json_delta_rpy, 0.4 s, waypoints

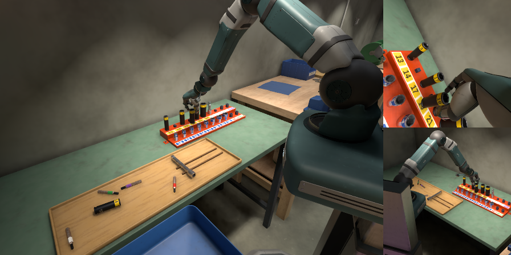R 628 -286 112, 2 -27 -96, 99 -15 6, 24, tips 15 20 124, 15 74 126, 7 43 74. Base. Camera 147 557 554, 44 -75 -49, -87 -49 -3

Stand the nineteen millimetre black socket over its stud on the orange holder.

{"arm": {"position": {"x": 0.5, "y": 2.2, "z": 1.1}, "rotation": {"roll": 5.4, "pitch": 2.7, "yaw": -4.5}, "thumb": {"thumb_x": 0.1, "thumb_y": 0.1, "thumb_z": 0.0}, "index": {"index_x": 0.0, "index_y": -0.3, "index_z": 0.0}, "middle": {"middle_x": 0.0, "middle_y": 0.1, "middle_z": 0.5}}, "base": {"forward": 0.1, "left": 0.0, "turn_left": 0.0}}
